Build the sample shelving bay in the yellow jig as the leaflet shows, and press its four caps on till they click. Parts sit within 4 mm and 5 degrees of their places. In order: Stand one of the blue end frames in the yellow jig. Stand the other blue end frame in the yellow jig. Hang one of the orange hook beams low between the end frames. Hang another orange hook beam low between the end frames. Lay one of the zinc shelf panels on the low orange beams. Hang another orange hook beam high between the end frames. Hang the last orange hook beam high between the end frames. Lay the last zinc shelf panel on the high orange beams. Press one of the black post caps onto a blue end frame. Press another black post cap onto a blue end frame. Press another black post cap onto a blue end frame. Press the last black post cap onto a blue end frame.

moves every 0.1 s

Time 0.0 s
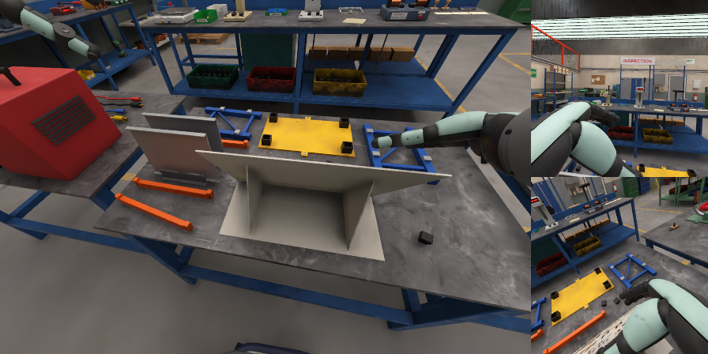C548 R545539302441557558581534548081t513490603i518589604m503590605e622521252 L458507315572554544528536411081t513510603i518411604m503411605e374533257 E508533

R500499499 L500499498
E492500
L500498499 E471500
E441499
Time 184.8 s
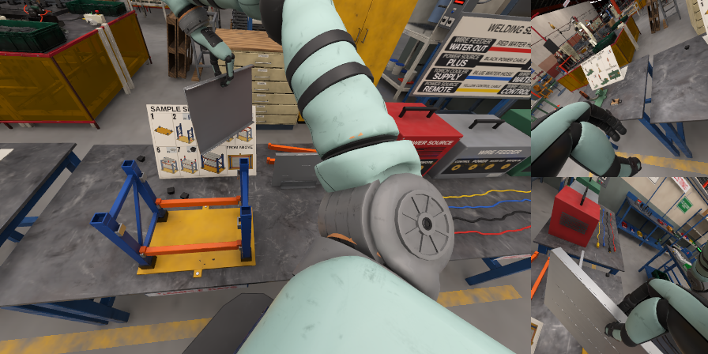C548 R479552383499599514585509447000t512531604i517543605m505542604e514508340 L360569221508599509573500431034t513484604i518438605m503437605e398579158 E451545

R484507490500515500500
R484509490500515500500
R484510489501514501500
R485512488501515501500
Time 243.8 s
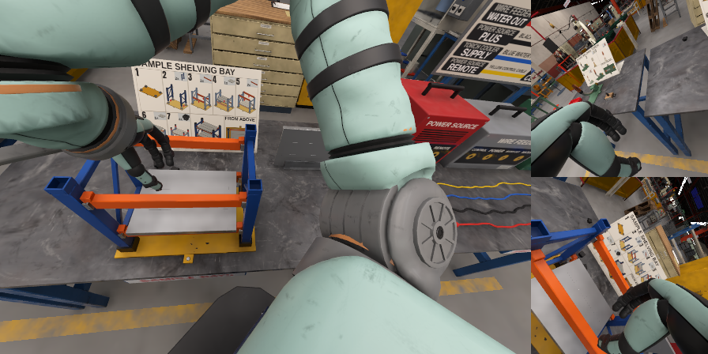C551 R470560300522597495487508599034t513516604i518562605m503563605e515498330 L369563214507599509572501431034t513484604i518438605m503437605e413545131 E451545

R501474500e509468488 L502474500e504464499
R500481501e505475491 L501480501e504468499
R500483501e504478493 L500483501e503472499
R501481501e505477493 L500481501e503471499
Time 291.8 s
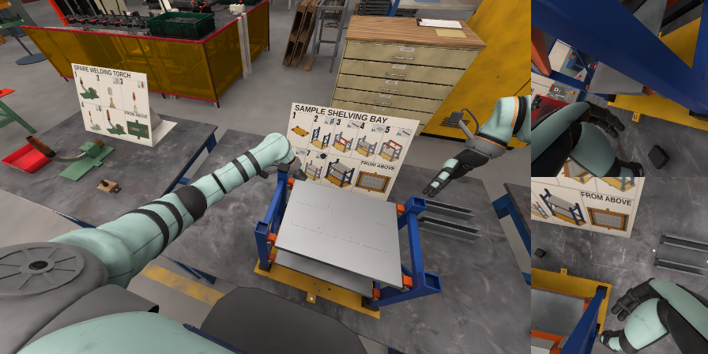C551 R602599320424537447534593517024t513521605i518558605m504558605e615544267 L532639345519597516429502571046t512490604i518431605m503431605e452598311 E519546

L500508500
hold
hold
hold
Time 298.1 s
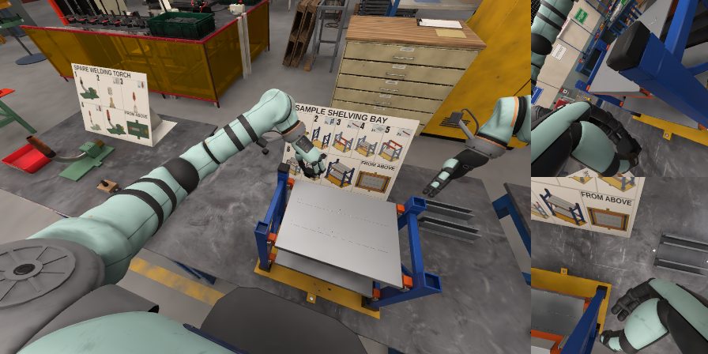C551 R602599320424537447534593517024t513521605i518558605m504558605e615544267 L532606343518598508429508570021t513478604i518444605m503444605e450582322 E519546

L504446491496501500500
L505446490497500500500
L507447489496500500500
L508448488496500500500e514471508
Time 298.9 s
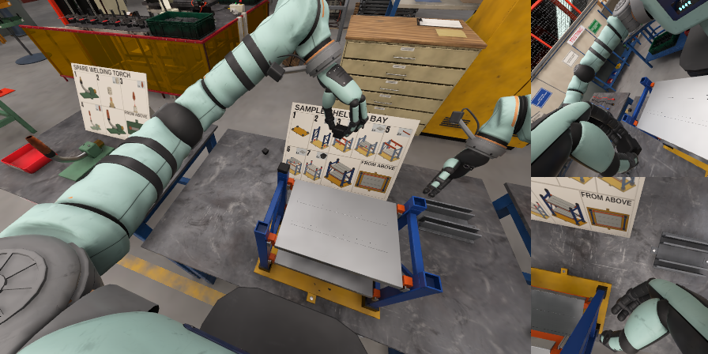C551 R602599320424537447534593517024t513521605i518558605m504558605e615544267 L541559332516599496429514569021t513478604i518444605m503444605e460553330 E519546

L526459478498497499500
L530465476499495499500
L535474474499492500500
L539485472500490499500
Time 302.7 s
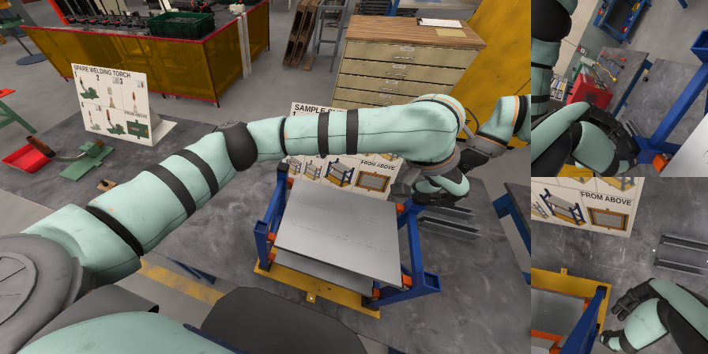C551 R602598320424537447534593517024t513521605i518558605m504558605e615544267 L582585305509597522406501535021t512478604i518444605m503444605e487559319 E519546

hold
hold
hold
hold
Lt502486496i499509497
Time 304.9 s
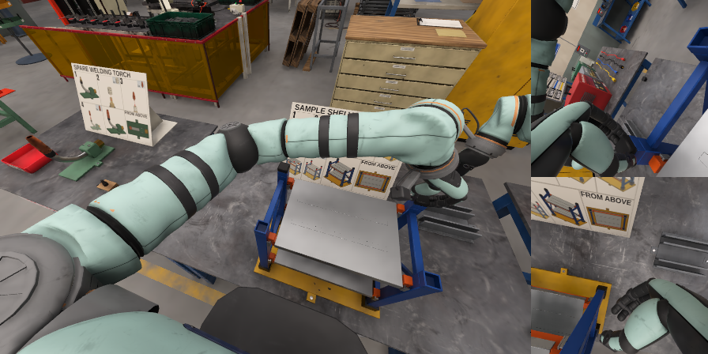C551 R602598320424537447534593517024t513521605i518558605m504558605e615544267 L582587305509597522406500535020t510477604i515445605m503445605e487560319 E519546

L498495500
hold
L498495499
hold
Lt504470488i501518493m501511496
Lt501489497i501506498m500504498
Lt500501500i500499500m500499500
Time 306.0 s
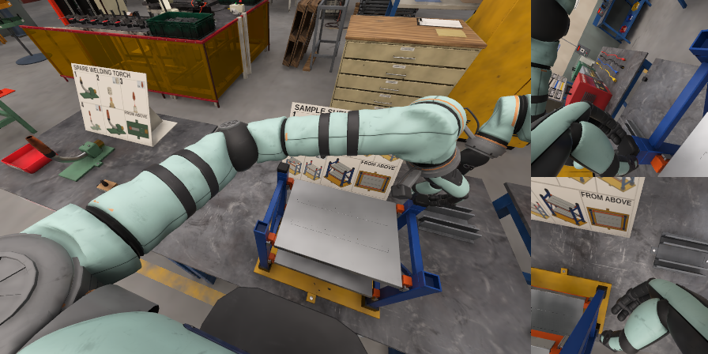C551 R602598320424537447534593517024t513521605i518558605m504558605e615544267 L582586305508597522406500535026t511480604i515442605m503442606e487559319 E519546

Lt501508500i501491500m500492499
Lt501505500i502493500m500494499
Lt501502500i502498500
L498497499t501500500
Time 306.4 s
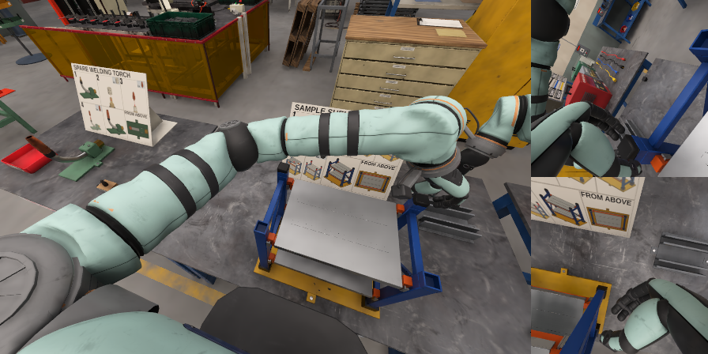C551 R602598320424537447534593517024t513521605i518558605m504558605e615544267 L582586305508597522406500535039t512487604i517435605m503435605e487559319 E519546

L498488499i501501500
L498478499m501500500
L498476499
L499479499
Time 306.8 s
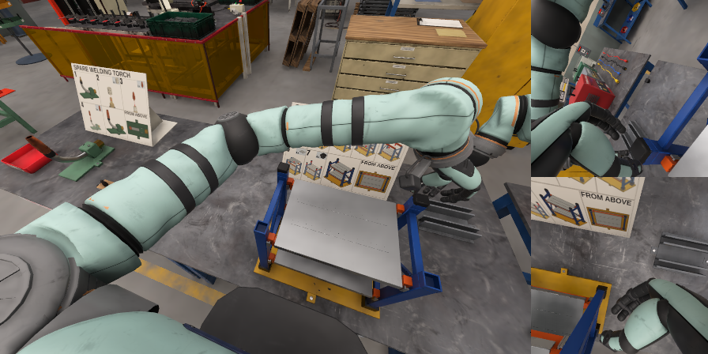C551 R602598320424537447534593517024t513521605i518558605m504558605e615544267 L581579304508597522406500535039t512486604i518436605m504435605e488554320 E519546

L499488500
hold
L498498499
hold
hold
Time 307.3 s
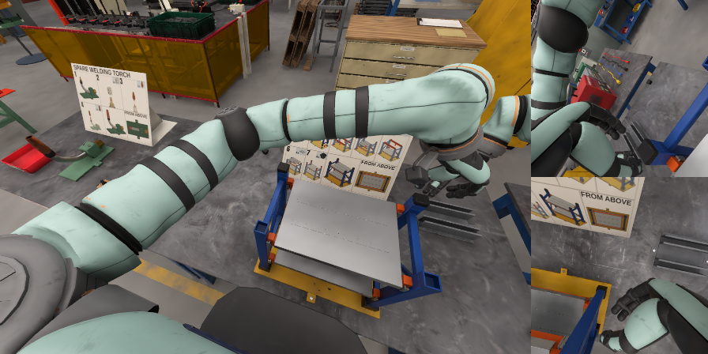C551 R602598320424537447534593517024t513521605i518558605m504558605e615544267 L581576304508597521406500535039t512486604i518436605m504435605e488552320 E519546

R498496497502499497500
R498493494504499494500
R498488489506499491500
R498483483508499488500
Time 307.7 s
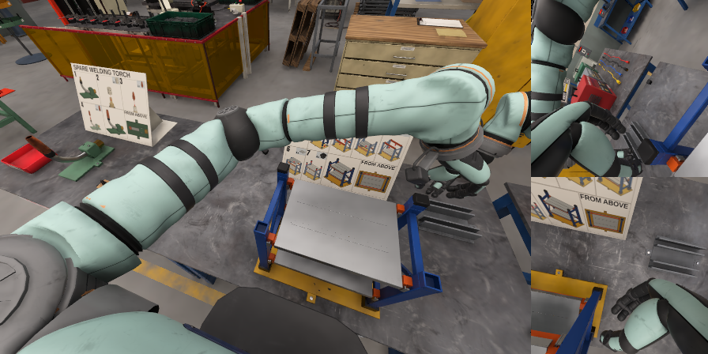C551 R601596318429546448541588523024t513521605i518558605m504558605e619540261 L581576304508597521406500535039t512486604i518436605m504435605e488552319 E519546

R497480478510499487500
R497478474511500488500
R497475470512500489500
R497473468513500490500
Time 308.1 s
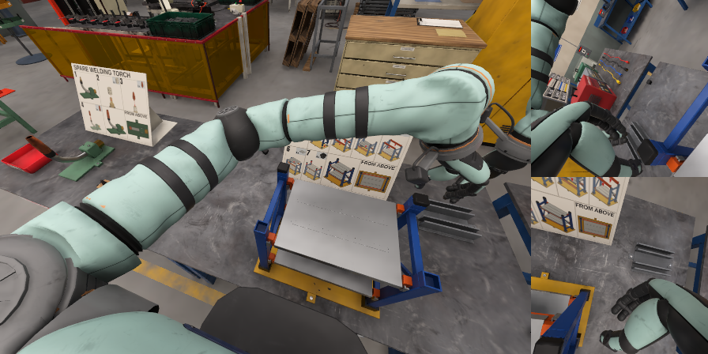C551 R601588307440568457557574537024t513521605i518558605m504558605e628530243 L581576304508597521406500535039t512486604i518436605m504435605e488552320 E519546

R497471466513500492500
R497470464514500494500
R497468463515498496500
R497467463515497498500
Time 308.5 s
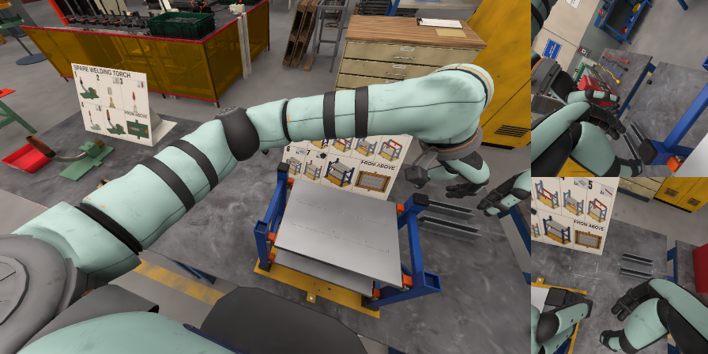C551 R600576292448582474564557552024t513521605i518558605m504558605e631524219 L581576305508597521406500535039t512486604i518436605m504435605e488553320 E519546

R497467464515496499500
R497466465514495500500
R497463467512494501500
R498461469509495501500
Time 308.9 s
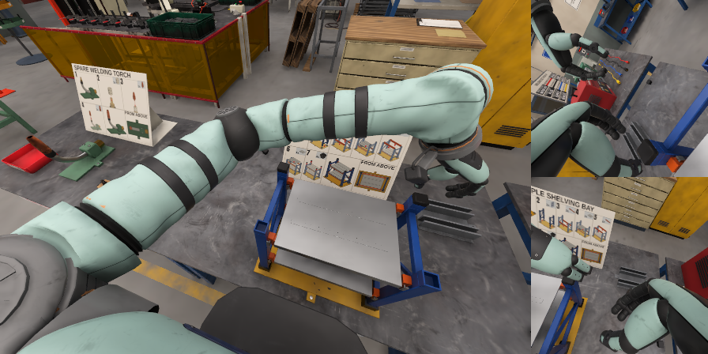C551 R599562278451586490560542568024t513521605i518558605m504558605e626521194 L581576305508597521406500535039t512486604i518436605m504435605e488553320 E519546

R498462473505497501500
R497464477
R498471484
R498481491
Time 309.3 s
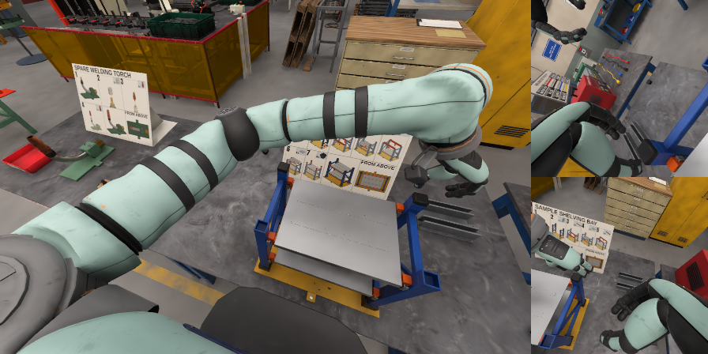C551 R599548268451587493558539571024t513521605i518558605m504558605e622521184 L582576305508597522406500535039t512486604i518436605m504435605e488553320 E519546

R499489497
R499495499
hold
hold
hold
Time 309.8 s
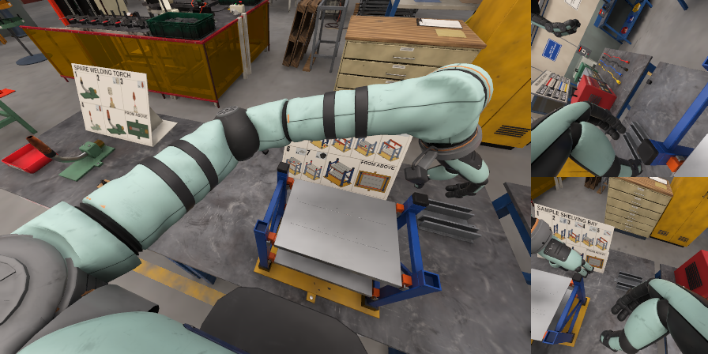C551 R599545267450586492558540571024t513521605i518558605m504558605e622521184 L582576305508597522406500535039t512486604i518436605m504435605e488553320 E519546

hold
R498498500
hold
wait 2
R498499499 B499498500
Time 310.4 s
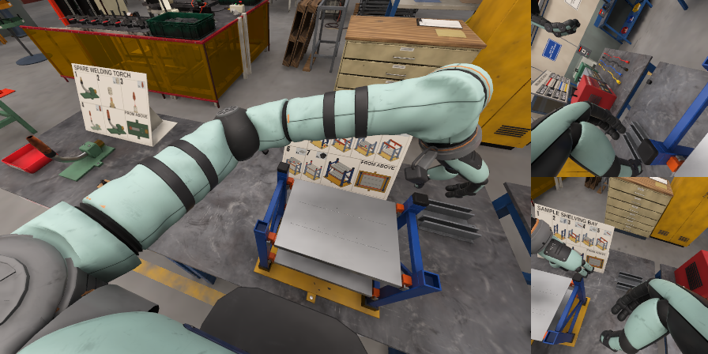C551 R599545267450586492558540571024t513521605i518558605m504558605e622521184 L582576305508597522406500535039t512486604i518436605m504435605e488553320 E519546

B498494500
B495487500
B492480500
B489473500
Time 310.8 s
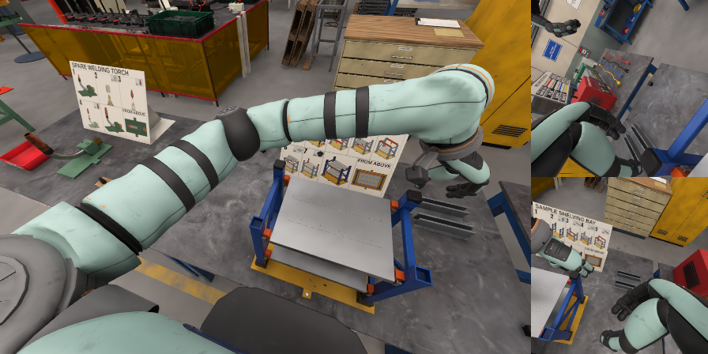C551 R599545267450586492558540571024t513521605i518558605m504558605e624521182 L582576304509597521406501535039t512486604i518436605m504435605e491552318 E519546

B487466500
B485460500
B482455500
B480450500
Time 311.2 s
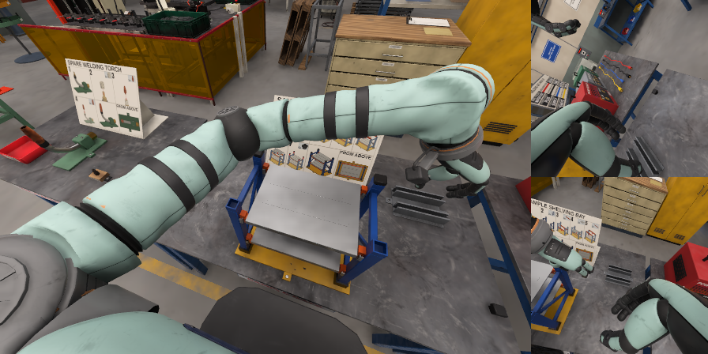C551 R599545267450586492558540571024t513521605i518558605m504558605e623521183 L582576305508597521406500535039t512486604i518436605m504435605e489553319 E519546

B479446500
B477442500
B476439500
B475437500
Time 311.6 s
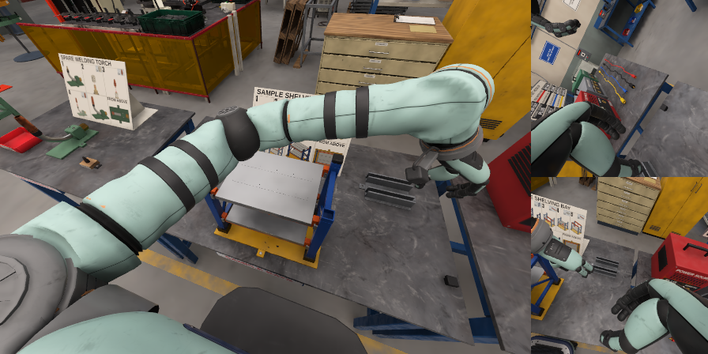C551 R599545267450586492558540571024t513521605i518558605m504558605e625521181 L582576305508597521406500535039t512486604i518436605m504435605e492553317 E519546

B475436500
B475435500
B474435500
R498498500 B474436500
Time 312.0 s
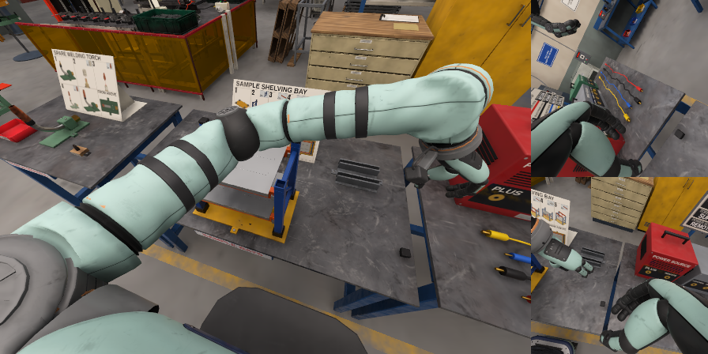C551 R599545267450586492558540571024t513521605i518558605m504558605e625521182 L582576305508597522406500535039t512486604i518436605m504435605e491553317 E519546

B476437500
B477439500
B477443500
B479447500
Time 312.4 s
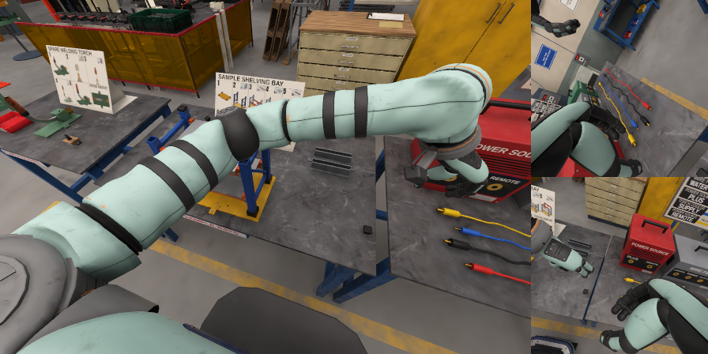C551 R598545268450586492558540571024t513521605i518558605m504558605e622521185 L581576305508597522406500535039t512486604i518436605m504435605e487553321 E519546

B481452500
B483457500
B485462500
B487468500
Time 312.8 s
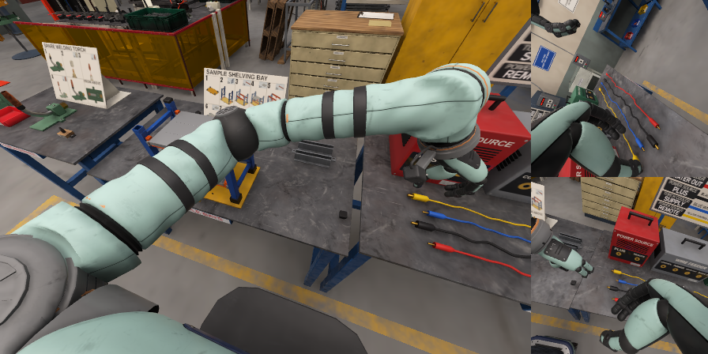C551 R598545268450586492558540571024t513521605i518558605m504558605e622521185 L581576305508597522406500535039t512486604i518436605m504435605e487553321 E519546

B490474500
B493481500
B495488500
hold
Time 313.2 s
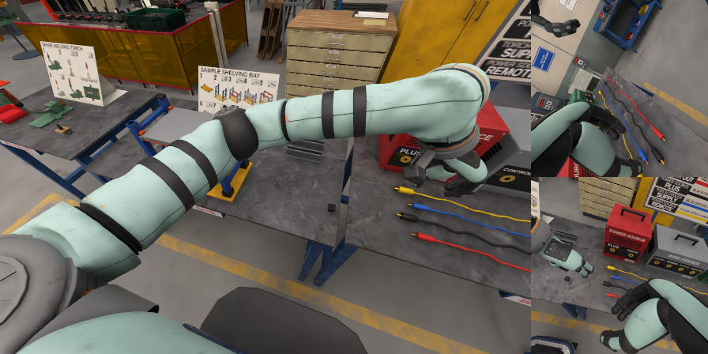C551 R598545268450586492558540571024t513521605i518558605m504558605e621521186 L581576305508597522406500535039t512486604i518436605m504435605e486553321 E519546

hold
hold
hold
hold
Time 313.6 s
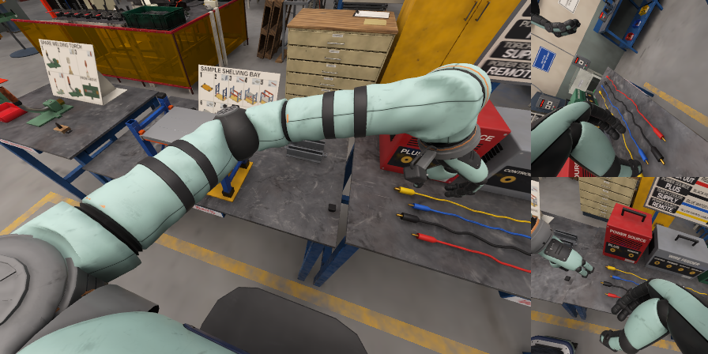C551 R598545268450586492558540571024t513521605i518558605m504558605e623521184 L582576305509597521406501535039t512486604i518436605m504435605e488553320 E519546

hold
hold
hold
hold
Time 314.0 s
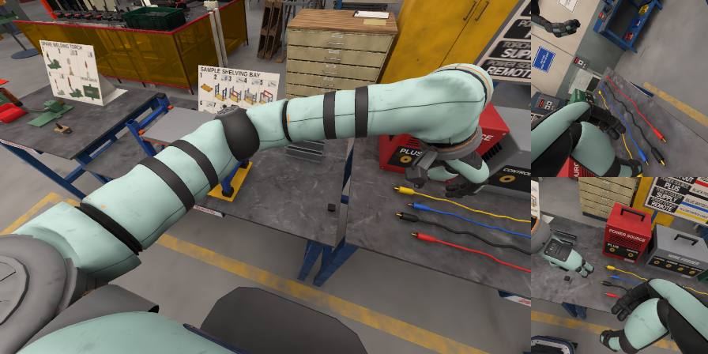C551 R598545268450586492558540571024t513521605i518558605m504558605e622521185 L581576305508597522406500535039t512486604i518436605m504435605e488553320 E519546

L490500505t500504500i500496500m500496500
L482503511
L473509518
L466515525m500499500
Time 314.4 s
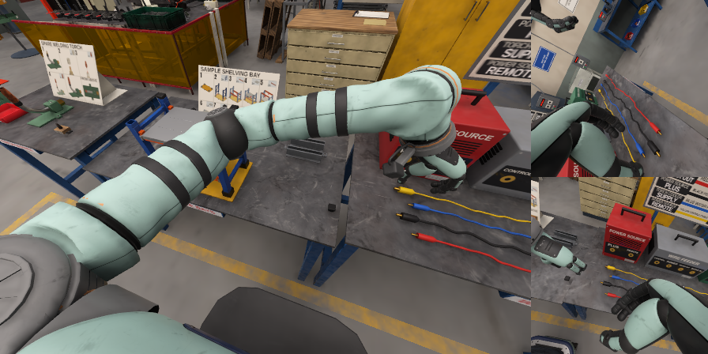C551 R598545267450586492558540571024t513521605i518558605m504558605e622521184 L576578309509597522406501535045t512489604i518432605m504432605e481556324 E519546

L465521528500499499500
L468527529500499498500
L473533527500499497500
L478537525501498497500
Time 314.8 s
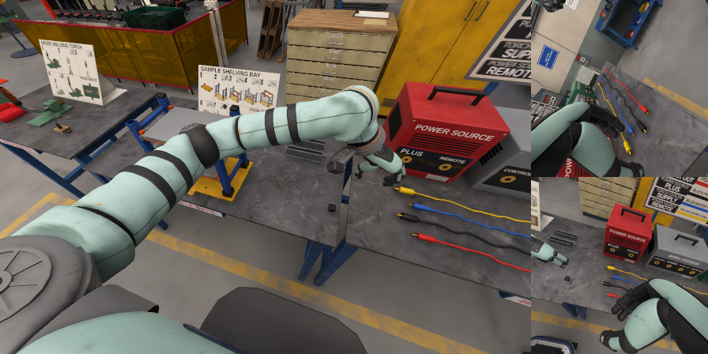C551 R599545267450586492558540571024t513521605i518558605m504558605e623521184 L562591323512597522406504534046t512490604i518432605m504431605e465567327 E519546

L483540522501498497500
L488543520500499497500
L492545518500499497500
L494546515501499497500
